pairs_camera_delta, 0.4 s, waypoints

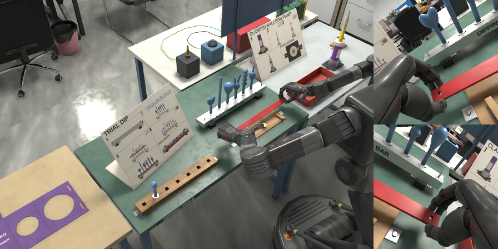R 511 -134 1966, -27 54 80, -61 -74 29, 20, tips 15 28 124, 24 63 125, 6 63 125, -10 41 57, -22 41 51. L 188 60 1785, -8 43 90, 61 74 -29, 20, tips 15 -28 124, 23 -64 125, 6 -64 125, -10 -42 56, -22 -42 51. Base. Camera 1376, -3 -70 -71

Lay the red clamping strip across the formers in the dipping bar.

R: position x=-39 y=-58 z=+20 rotation rx=-9.3 ry=+5.8 rz=-5.4 grip=-15 thumb thumb_x=+1 thumb_y=+13 thumb_z=-3 index index_x=-1 index_y=-7 index_z=-2 middle middle_x=+0 middle_y=-7 middle_z=-2 ring ring_x=+0 ring_y=+0 ring_z=+0 little little_x=+0 little_y=+1 little_z=-1 | L: position x=-40 y=-57 z=+20 rotation rx=-9.7 ry=+5.4 rz=-5.2 grip=-15 thumb thumb_x=+1 thumb_y=-15 thumb_z=-4 index index_x=-1 index_y=+7 index_z=-2 middle middle_x=+0 middle_y=+8 middle_z=-3 ring ring_x=+0 ring_y=+0 ring_z=+0 little little_x=+0 little_y=+0 little_z=+0 | base forward=+0 left=+0 turn_left=+0.0
